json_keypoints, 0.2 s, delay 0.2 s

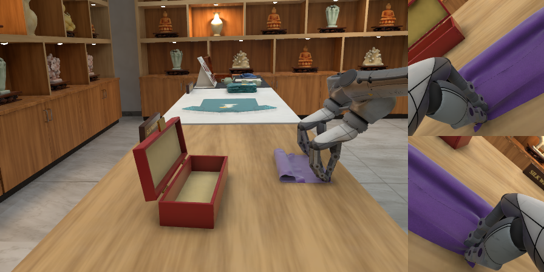R 622 -48 818, 0 0 -100, 100 -3 0, 0, tips 16 39 135, 26 52 135, 7 53 136, -11 51 131. L 626 152 818, 0 0 -100, -100 3 0, 0, tips 17 -42 136, 26 -54 136, 6 -53 136, -11 -51 132. Base. Camera 868 1069 1165, 9 -96 -25, -100 -8 -3
{"right": {"points": [621.1, -48.0, 938.3, 611.5, -48.2, 818.2, 631.5, -48.7, 818.3], "thumb": [16.5, 38.7, 135.3], "index": [25.6, 52.3, 135.2], "middle": [7.0, 52.7, 136.3], "ring": [-11.3, 51.4, 131.3]}, "left": {"points": [626.7, 152.4, 938.1, 616.2, 152.7, 818.1, 636.2, 152.1, 818.1], "thumb": [16.9, -41.9, 135.9], "index": [25.9, -53.9, 135.7], "middle": [6.4, -53.4, 136.1], "ring": [-11.1, -51.0, 131.7]}, "base": [0.0, 0.0, 0.000]}

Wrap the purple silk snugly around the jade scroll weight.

{"right": {"points": [627.7, -48.6, 958.0, 618.3, -48.8, 838.0, 638.3, -49.3, 838.1], "thumb": [18.5, 57.7, 129.3], "index": [22.6, 43.3, 132.2], "middle": [6.1, 46.8, 133.4], "ring": [-11.3, 51.3, 131.3]}, "left": {"points": [633.1, 152.6, 957.6, 622.9, 153.1, 837.6, 642.9, 152.5, 837.6], "thumb": [19.9, -62.6, 128.9], "index": [22.9, -43.5, 131.8], "middle": [5.8, -47.9, 133.5], "ring": [-11.1, -50.9, 131.8]}, "base": [0.0, 0.1, 0.000]}
